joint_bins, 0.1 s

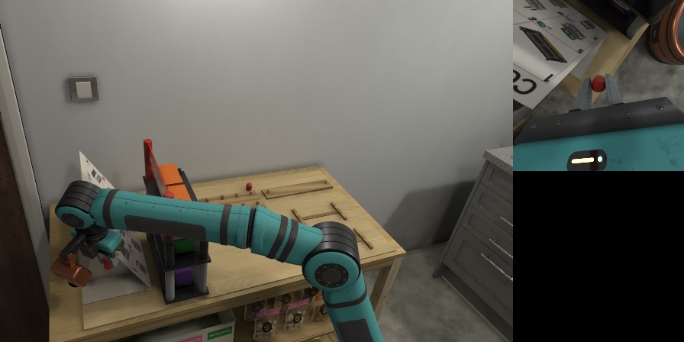R joints -68 20 71 -14 93 -75, 401 704 204, 21 -16 -97, -60 -80 0, 24. Camera -411 613 985, 80 -28 -53, -26 -96 10

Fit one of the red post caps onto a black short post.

127 124 128 127 132 123 37
